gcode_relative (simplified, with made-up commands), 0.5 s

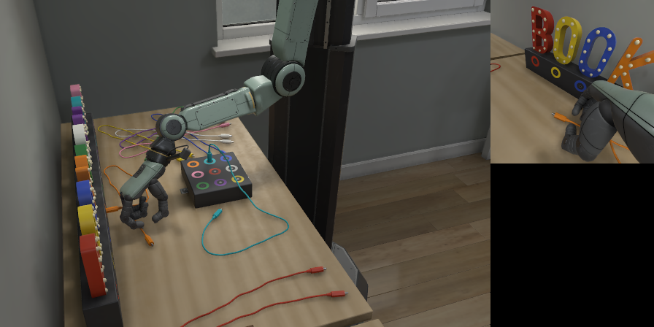R 495 -313 30, 24 24 -94, 72 -70 0, 10, tips 22 36 129, 24 77 131, 8 52 90, -13 48 79. Base. Camera 1377 190 840, -81 -22 -53, -26 97 -1

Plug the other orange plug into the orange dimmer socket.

G91 G1 X23.1 Y6.3 Z-13.8 A0.0 B0.0 C-0.2 S10.0
